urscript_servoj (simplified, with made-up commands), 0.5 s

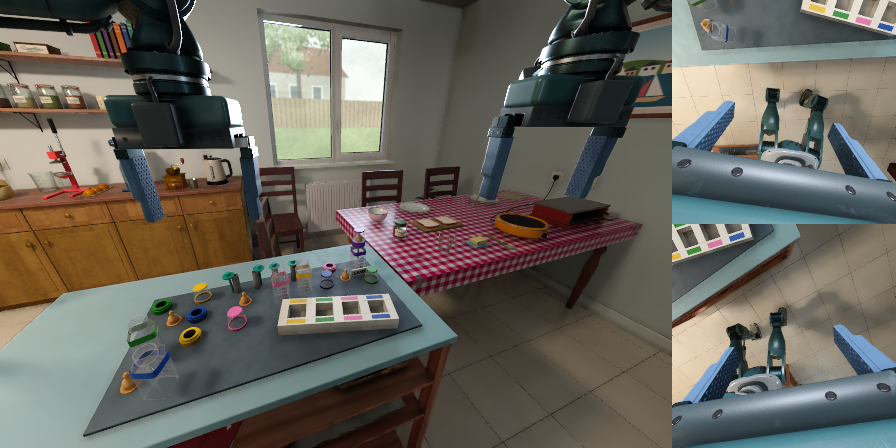R joints -17 142 43 87 -41 103 -150, 393 -276 476, 0 0 -100, 0 -100 0, 110. L joints 150 29 -118 89 -40 99 -129, 393 142 455, 0 0 -100, 0 -100 0, 110. Torso joints 388. Base. Head -3 24. Camera 122 -4 551, 91 -5 -40, -6 -100 0
right: servoj([-0.2950, 2.4708, 0.7424, 1.5119, -0.7102, 1.8035, -2.6106])
right: rq_move(0)
left: servoj([2.6251, 0.4986, -2.0567, 1.5522, -0.6927, 1.7214, -2.2511])
left: rq_move(0)
set_torso([0.388])
set_base([0.000, 0.000, 0.0000])
set_head([-0.0565, 0.4141])

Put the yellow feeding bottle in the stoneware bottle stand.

right: servoj([-0.2942, 2.4699, 0.7421, 1.5120, -0.7104, 1.8046, -2.6111])
left: servoj([2.6259, 0.4977, -2.0561, 1.5523, -0.6921, 1.7215, -2.2501])
set_base([0.108, -0.091, -0.1736])
